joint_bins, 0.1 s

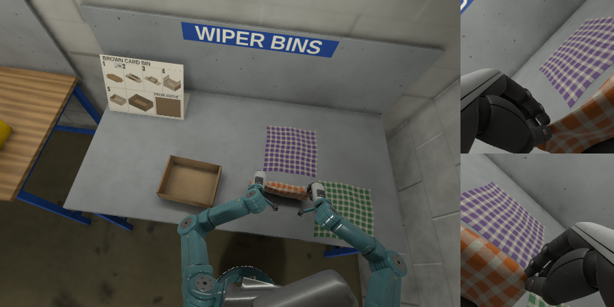R joints 64 32 -64 115 20 -88 66, 548 -115 933, 20 0 -98, 98 0 20, 0, tips 14 46 122, 23 55 125, 4 48 122. L joints 49 24 -45 116 10 -93 50, 546 120 932, 20 0 -98, -98 -1 -20, 0, tips 16 -42 122, 22 -57 124, 5 -58 125. Torso joints 278. Base. Camera 141 211 1978, 44 6 -90, 22 -98 5

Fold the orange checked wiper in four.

125 129 126 132 124 127 130 0 128 128 128 128 128 128 128 128 128 124 129 126 132 124 129 130 0 128 128 128 128 128 128 128 128 128 128 128 128 128
